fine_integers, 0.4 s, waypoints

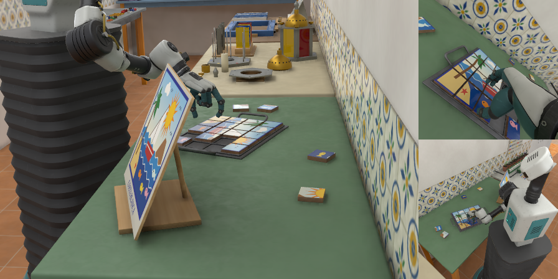R 181 -443 858, 3 -11 -99, 35 -93 11, 65, tips 15 7 125, 24 86 125, 6 87 125, -10 41 65, -22 40 58. Base. Camera -1115 -1638 1341, 70 64 -31, 67 -74 -4
18057,-44263,85799,29829,5412,146,6482,1523,692,12470,2387,8647,12533,628,8701,12512,-987,4084,6463,-2160,3991,5820,0,0,0

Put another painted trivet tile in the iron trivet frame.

28155,-44700,86443,28204,12140,356,6452,1537,662,12471,2387,8691,12535,632,8641,12511,-987,3988,6631,-2072,3890,5984,-7,3,1
